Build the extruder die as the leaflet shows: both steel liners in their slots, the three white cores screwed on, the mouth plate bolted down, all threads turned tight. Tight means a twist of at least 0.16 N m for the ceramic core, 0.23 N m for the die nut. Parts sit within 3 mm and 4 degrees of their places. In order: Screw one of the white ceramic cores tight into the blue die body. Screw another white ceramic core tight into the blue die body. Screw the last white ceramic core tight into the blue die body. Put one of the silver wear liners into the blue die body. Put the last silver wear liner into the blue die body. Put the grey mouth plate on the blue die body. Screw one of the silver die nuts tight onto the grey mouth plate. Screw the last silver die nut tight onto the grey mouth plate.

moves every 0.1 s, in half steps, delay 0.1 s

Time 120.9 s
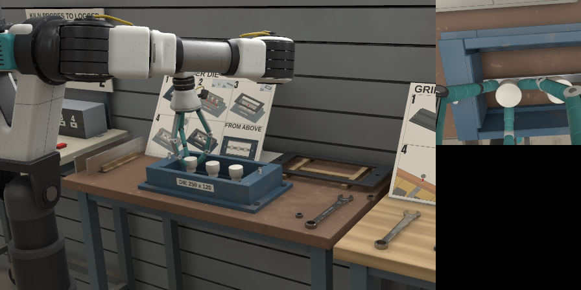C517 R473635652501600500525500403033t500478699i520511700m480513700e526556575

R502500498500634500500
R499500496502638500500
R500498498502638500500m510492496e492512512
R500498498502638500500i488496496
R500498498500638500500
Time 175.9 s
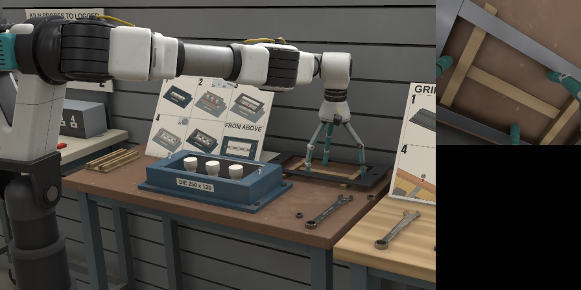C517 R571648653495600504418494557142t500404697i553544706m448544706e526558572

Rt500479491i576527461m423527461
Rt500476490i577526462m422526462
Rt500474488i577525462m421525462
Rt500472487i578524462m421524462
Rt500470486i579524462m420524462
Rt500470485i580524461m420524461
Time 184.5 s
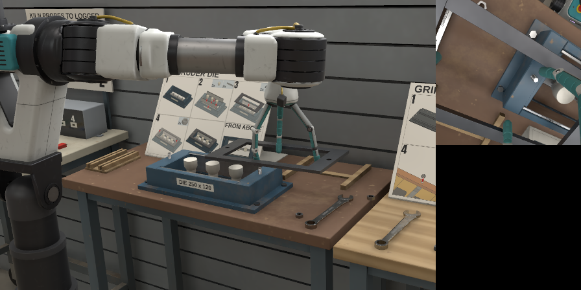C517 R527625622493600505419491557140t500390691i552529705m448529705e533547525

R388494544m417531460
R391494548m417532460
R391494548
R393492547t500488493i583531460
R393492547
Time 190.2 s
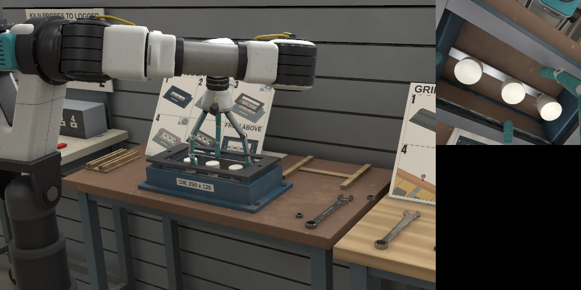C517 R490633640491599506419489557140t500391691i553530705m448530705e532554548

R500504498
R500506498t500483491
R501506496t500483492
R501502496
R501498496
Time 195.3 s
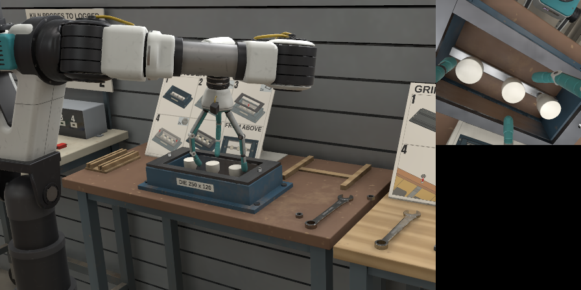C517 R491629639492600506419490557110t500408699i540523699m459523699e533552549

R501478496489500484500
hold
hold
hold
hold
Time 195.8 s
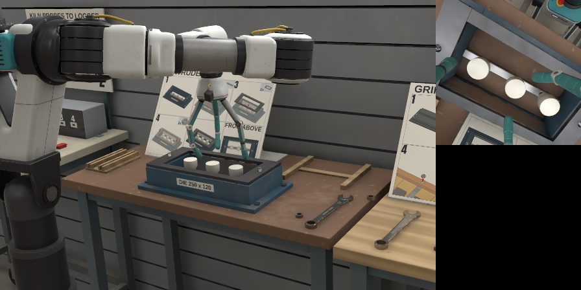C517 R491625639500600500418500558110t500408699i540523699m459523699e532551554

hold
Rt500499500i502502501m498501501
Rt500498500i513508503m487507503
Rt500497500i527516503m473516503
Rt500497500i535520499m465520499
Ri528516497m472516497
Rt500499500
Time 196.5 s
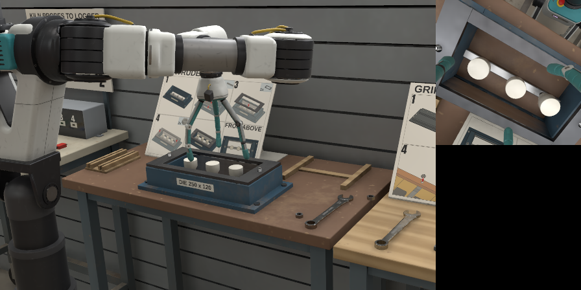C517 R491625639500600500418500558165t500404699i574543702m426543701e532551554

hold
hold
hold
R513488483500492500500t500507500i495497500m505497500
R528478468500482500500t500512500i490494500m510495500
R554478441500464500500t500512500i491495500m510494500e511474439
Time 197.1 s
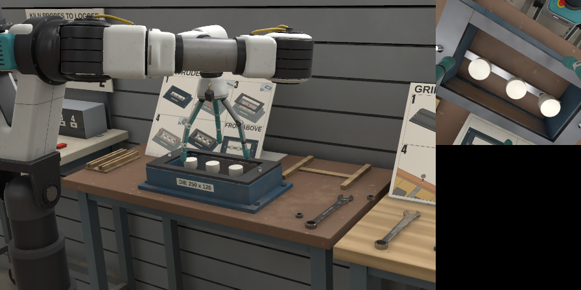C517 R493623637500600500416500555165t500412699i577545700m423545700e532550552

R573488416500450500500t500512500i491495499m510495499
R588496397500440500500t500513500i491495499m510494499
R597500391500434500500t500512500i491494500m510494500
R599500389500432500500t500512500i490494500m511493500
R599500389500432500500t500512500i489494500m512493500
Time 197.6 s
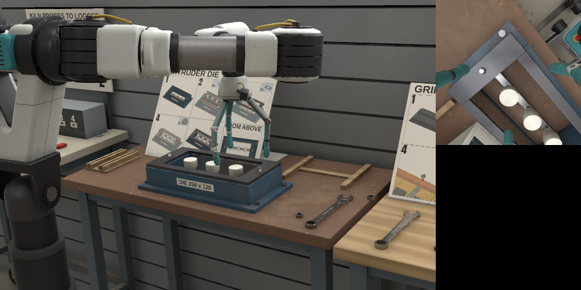C517 R510622619500600500402500517126t500433699i562535700m440535699e533546527

R597500389500432500500t500512500i490494500m511494500
R597502389500432500500t500512500i489494500m511494500
R595512392500432500500t500512500i489494500m511494500
R594528394500434500500t500512500i489494500m511494500
R584558406500442498500t500512490i490494500m511494493
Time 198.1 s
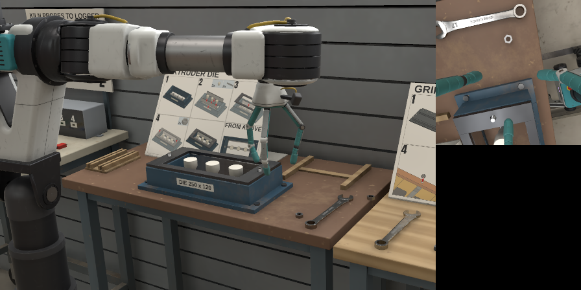C517 R529623597500600501405500470084t500453699i544526699m459524699e527542503

R572584419498452498500t500512479i490494490m510494483
R550608443500466498500t500512471i490494481m510494473
R532618463500478498500t500511480i490494471m509494477
R517608480t500511491i491495479m509495487
R506584491t500509498i491495489m508495496
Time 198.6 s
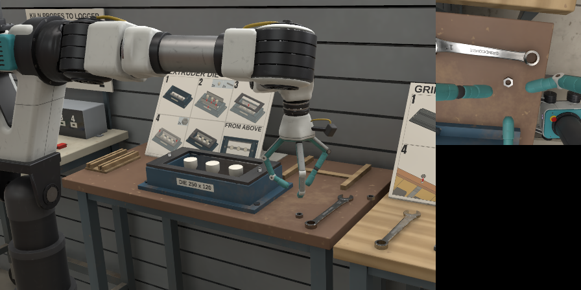C517 R540643586500600500414500448041t500474668i525514670m477513668e525542498

R501552496500498500500i493496498
Rt500504498i498499498m504498498
Rt500507496i494497496m509495496
Rt500499500i499499500m500500501
Rt500497502
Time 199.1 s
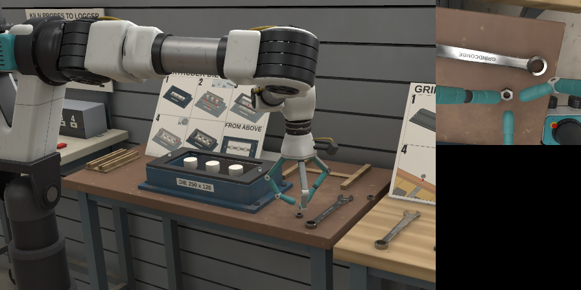C517 R540650585500600499415500447021t500484665i517510665m487508665e526543500

hold
Ri500500501m498501500
R502502498502504500500
R500506500502520500500
R498512500500540500500
R496518503500562500500
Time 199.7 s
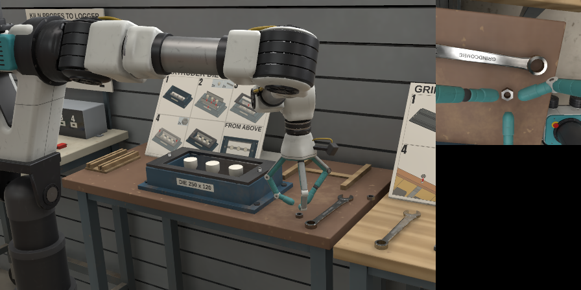C517 R540650585500600500412500452028t500480667i518510668m482510667e526543500

R496522503500574500500
R498526502500568500500
R500528500500550500500
R500528500500528500500
R500528498
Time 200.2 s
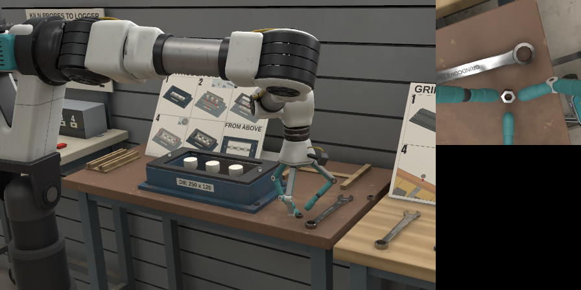C517 R539655586500600500400500493028t500480667i518510668m482510667e527545502

R500520498
hold
hold
Rt500499501
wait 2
Rt500504501i495498500m504498500
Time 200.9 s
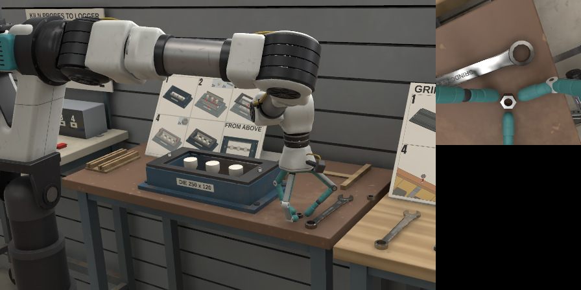C517 R539657586500600500400500496028t500480667i518510668m482510667e527546503

hold
Rt500505500i496497500m504498500
Rt500505500i496497500m504498500
Rt500505500i496497500m504498500
Rt500500501i499500500m504497500
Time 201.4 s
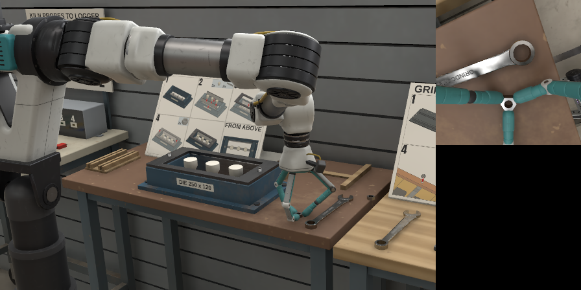C517 R539657587500600500400500496014t500487667i512507668m488507668e527546503

Rt500501499i497499498m502498498
Rt500503497i495497496m504497496
Rm504498497
Rt500503499
Ri496498498
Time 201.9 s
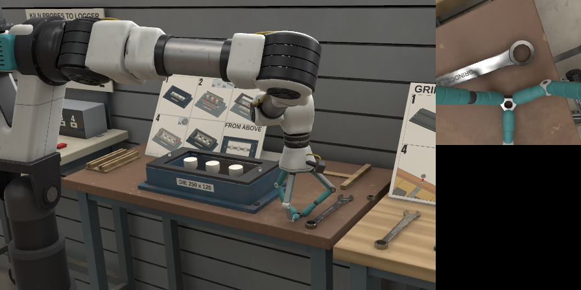C517 R539658586500600500400500496013t500487666i511506667m488507667e527546503

hold
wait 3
R502500498
R502496498
R502490498
R502482498
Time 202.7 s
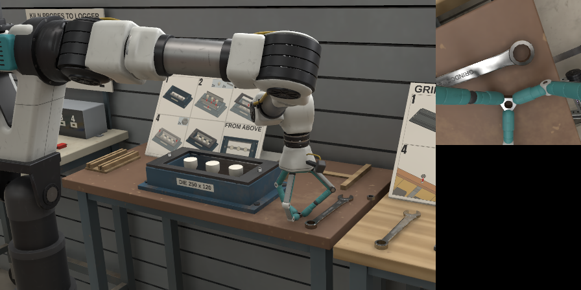C517 R539657586500600500400500496013t500487667i511506667m488507667e527546503

R500474498
R495460505500492500500
R487444517500474500500
R477432537500446500500
R464430558500418500500
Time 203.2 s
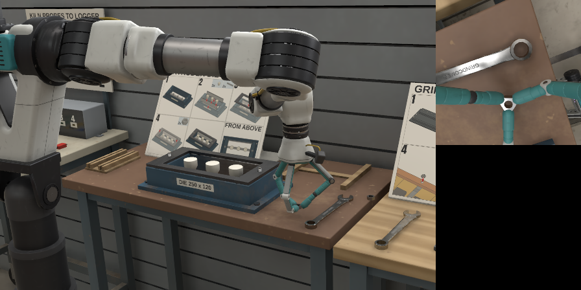C517 R538650588500600500401500489013t500487667i511506667m488507667e526544502

R453434574500396500500e524504559
R447438584500384502500e524506571
R448436588500378500500
R446436588498376500500
R447442586500380500500t500503498i497497499
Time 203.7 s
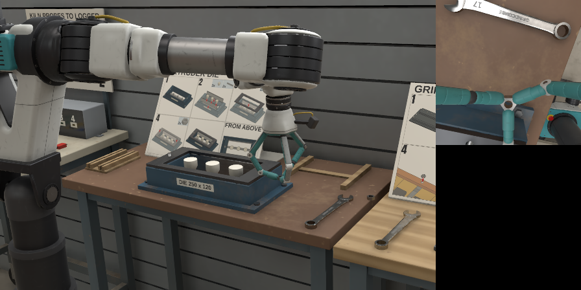C517 R528636604500600500435500424013t500487667i511506667m488507667e531545514

R449448581500386502500
R458472567500404502500
R472502544500434502500
R486522523500464500500
hold
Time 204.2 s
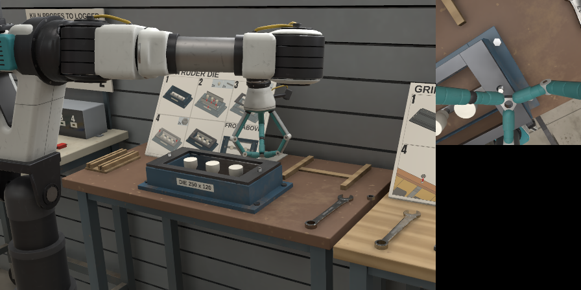C517 R520629619500600500497500400013t500488666i512506668m489507667e533547527

R498510500
R499504496502498500500
R499502496
hold
R502502498
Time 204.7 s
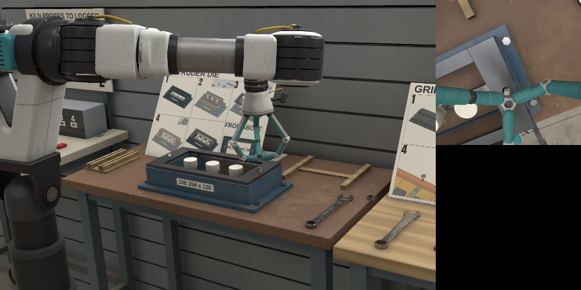C517 R519631620500600500502500400013t500488666i512506668m489507667e533547527

R500510498
R500520500i495498498
R500528500
R500532500
R500532498
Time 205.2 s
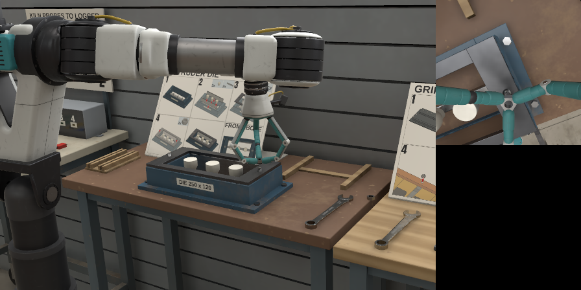C517 R519634620500600500502500400013t500488666i511506668m488507667e533549528

R500528498
R500520498500506500500
R502510498500514500500
R500506498500530500500
R500506498500548500500
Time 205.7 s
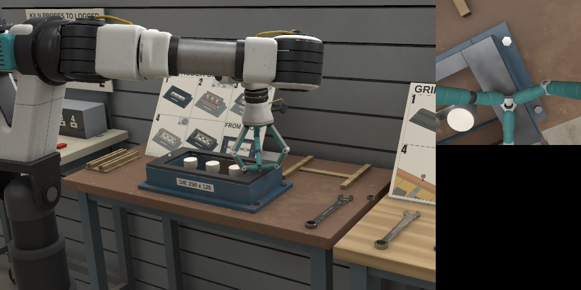C517 R519638620500600500497500400013t500488666i511506667m489507666e533550529

R500506498500580500500e501502516
R499506496500610500500
R499504496500632500500
R499504496500640500500
R501504496500644502500
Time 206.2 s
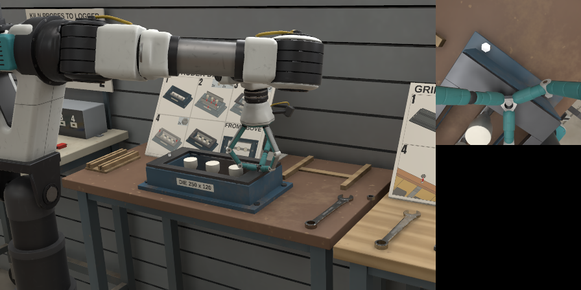C517 R519638620501600500437500422013t500488666i511506667m489507666e533550529

R501506496500644500500e500506512
R501504496500644500500
R502504498500644500500
R502504498500644500500
R500504500502644500500i495498498m502497499e501504514
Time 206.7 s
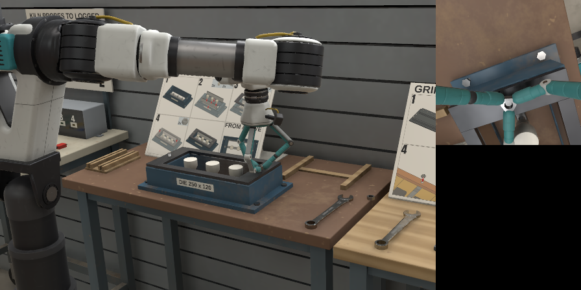C517 R519638620500600500401500511013t500488666i511506667m489507666e533551528

R500504500500644500500
R500504498500644500500
R500504498500646502500
R500504498500646500500
R502504498500644500500
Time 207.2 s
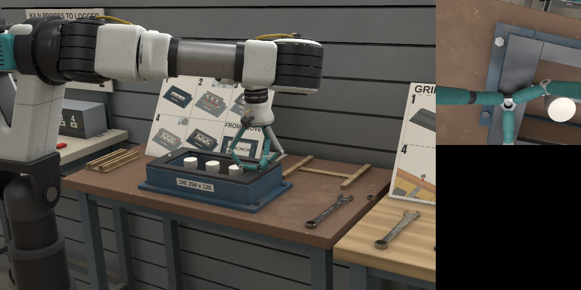C517 R519638620500600500457500590013t500487666i511506667m488506666e533552528

R502504498500644500500e501504514
R502504498502644500500
R502504498502644500500
R502504498500644500500
R502504498500644500500
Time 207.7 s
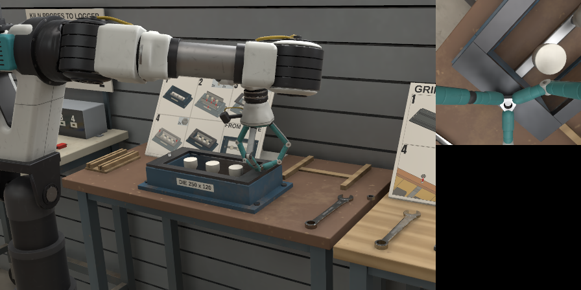C517 R519639620501600500553499585013t500487666i511506667m488506666e532553528

R502504498500644500500
R502504498500644500500e500506512
R501504496502644500500
R501504496502646500500
R501504496502646500500
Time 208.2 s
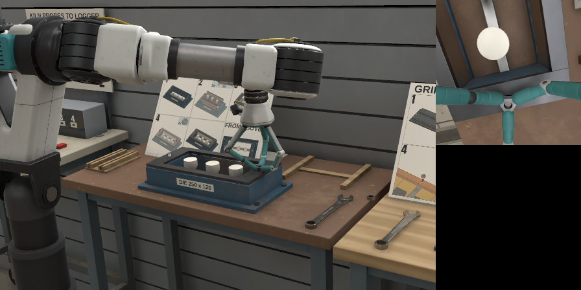C517 R519639620501600500600499500013t500487666i511506667m488506666e532554528

R501504496500638502500
R501504496500600502500
hold
R501502496500522500500
hold
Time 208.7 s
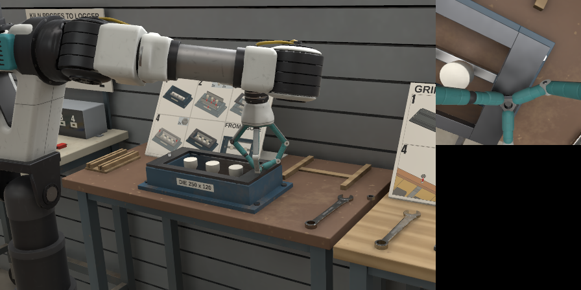C517 R519639620500600500575500433013t500487666i511506667m488506666e532555528

hold
hold
R499504496500496500500t500502499i498499499m502499499e502496512
R499504496500486500500t500501500i499500500m501500500
R502504498500448500500t500499500i501500500m499500500
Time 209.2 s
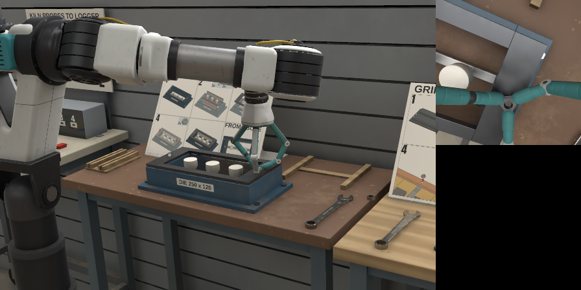C517 R519639620500600500575500434013t500487666i511506667m488507666e532554528

R502504498500406500500t500498500i501501500m498501500
R502502498500374500500t500497500i502501500m498501500
R501500496500360500500t500497500i502501500m498502500
R499500496500356500500t500497500i502501500m498502500
R501500496500356500500t500499500i502501500m499501500e501496516
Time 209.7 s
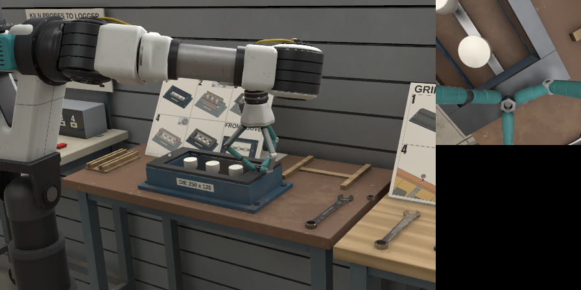C517 R519639620500600500600500508021t500483666i514508667m485509667e532554528

R502500498500354500500t500499500i502501500
R502500498500354500500t500499501m500500501
R502500498500354500500m499500501
R501502496500356500500
R500500498498356500500e503496514
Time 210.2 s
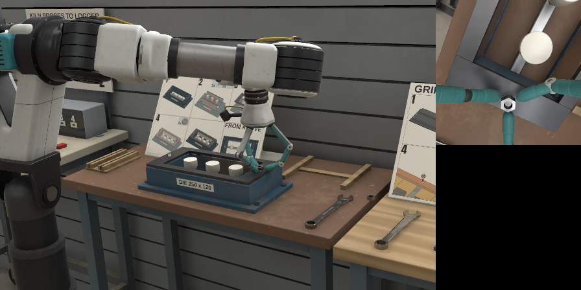C517 R519639620500600500545500589024t500481667i516509667m484509667e532553528

R500500498498354500500
R500500498500354500500
R502500498500354500500
R501502496500356500500
R502500498500356500500e502494512
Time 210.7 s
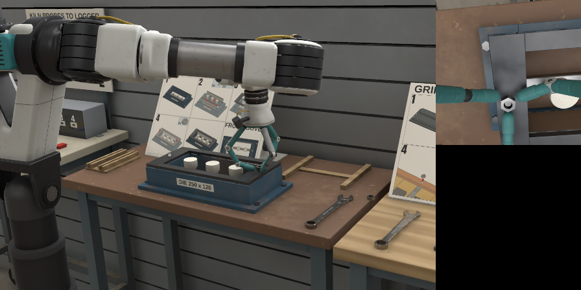C517 R519639620500600500447500585024t500481667i516509667m484509667e533552528

R502502498500354500500
R502500498500354500500
R499500496498354500500
R500500498500354500500
R500500498500354500500
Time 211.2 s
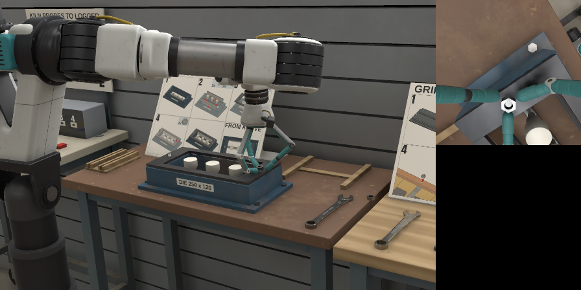C517 R519639620500600500400500498024t500481667i516509667m484509667e533551529

R502500498500356500500e502496510
R501500496500356500500
R502500498500356500500
R499502496500354500500
R502500498500362500500
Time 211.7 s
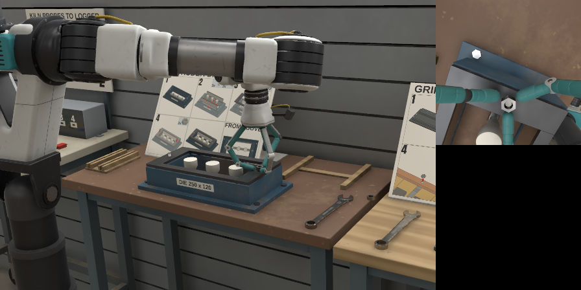C517 R519639620500600500450500414024t500481667i516509667m484509667e533550529

R502500498500400500500
R502500498500444500500
hold
hold
hold
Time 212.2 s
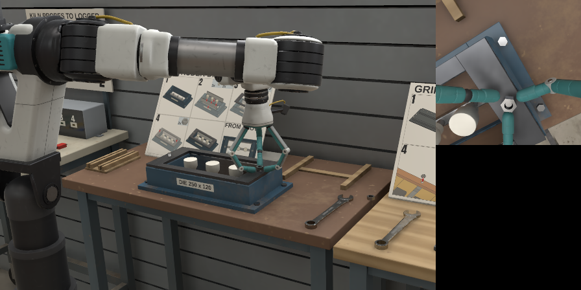C517 R519639620500600500492500400024t500481667i516509667m484509667e533550529

hold
R501500496500502500500t500505500i496498500m505498500
R501500496500506500500
R501500496500516500500t500505500i496498500m504498500
R500502498500530500500t500505500i496498500m504497500e502494512
R500502498500566500500t500499500i496498500m500500499
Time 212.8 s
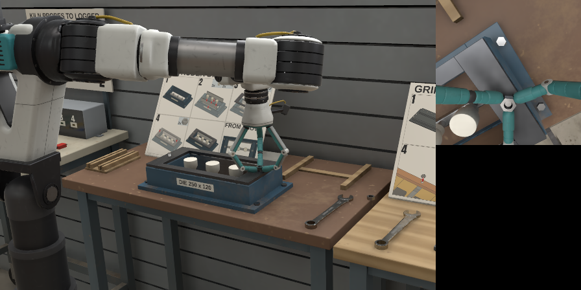C517 R519639620500600500485500401014t500487668i512507667m488507668e533550529

R500502498500600500500t500501499i498499499m502498498
R502502498500628500500t500504497i496498497m505497497
R500500498502638500500t500504498m504497498
R500500498502642500500t500504498m504497498
R500500498502642500500
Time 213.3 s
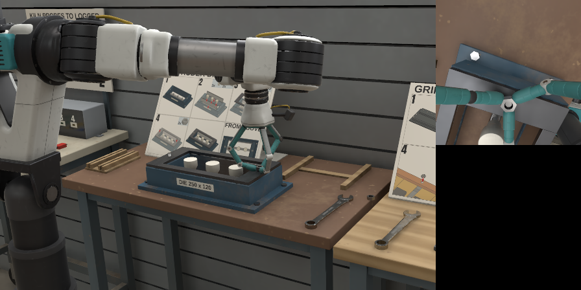C517 R519639620500600500417500444013t500487667i512506667m489507667e533550529

R502500498500642500500i495499498e501506514
R502500498500644500500
R500500498500644500500
R500500498500644500500
R500500498500642500500e501504514
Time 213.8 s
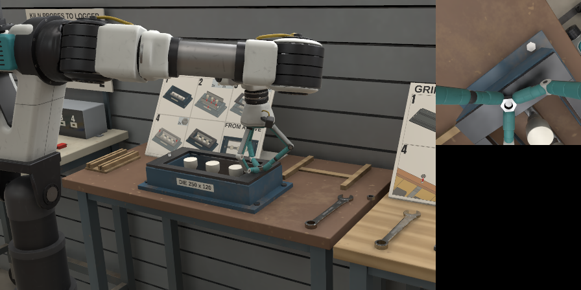C517 R519639620500600500409500541013t500487667i512506667m489507667e533552528

R500500498500642500500
R502500498500642500500
R502500498502644500500
R502500498500644500500
R502500498500644500500e500504512
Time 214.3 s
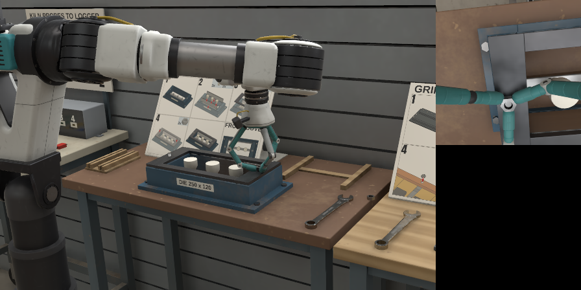C517 R519639620500600500486500599013t500487667i511506667m489507667e533552528

R502500498500642500500
R502498498500642500500
R502498498500642500500
R502500498500644500500
R502500498500644500500e501504514
